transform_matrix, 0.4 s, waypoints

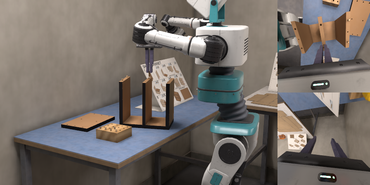R 399 -760 327, -36 -61 -71, 86 -51 1, 66. L 420 -61 276, 0 0 -100, 99 12 0, 6. Base. Camera -254 1935 605, 34 -92 -21, -94 -34 0
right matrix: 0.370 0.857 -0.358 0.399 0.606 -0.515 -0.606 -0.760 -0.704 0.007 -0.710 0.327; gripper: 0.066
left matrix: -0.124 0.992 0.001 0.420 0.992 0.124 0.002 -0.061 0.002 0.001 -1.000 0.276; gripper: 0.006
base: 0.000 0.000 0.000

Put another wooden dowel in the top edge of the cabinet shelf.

right matrix: 0.370 0.857 -0.358 0.399 0.607 -0.515 -0.606 -0.760 -0.704 0.007 -0.711 0.327
left matrix: -0.123 0.992 0.001 0.421 0.992 0.123 0.001 -0.062 0.000 0.001 -1.000 0.271; gripper: 0.000
